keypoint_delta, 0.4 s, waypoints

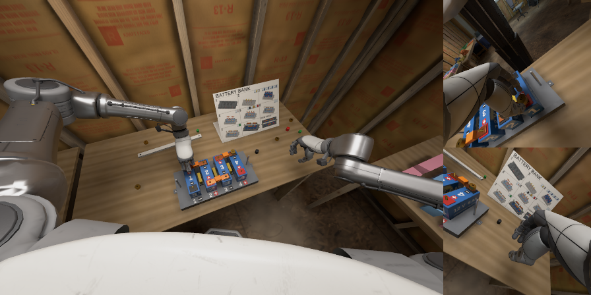R 339 568 346, 0 100 0, -36 0 93, 28, tips 15 29 134, 26 73 135, 7 73 135, -11 43 71. L -168 619 334, 0 100 0, -29 0 96, 29, tips 15 -28 134, 25 -73 135, 7 -73 135, -11 -44 71. Base. Head 5 55. Camera 761, 0 82 57, 100 0 0

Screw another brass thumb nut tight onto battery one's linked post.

R499500500501499500501499500t499500500i500500500r500500500 L498500500475501472527501529t500500500i500500500m500500500r500500500 E501500
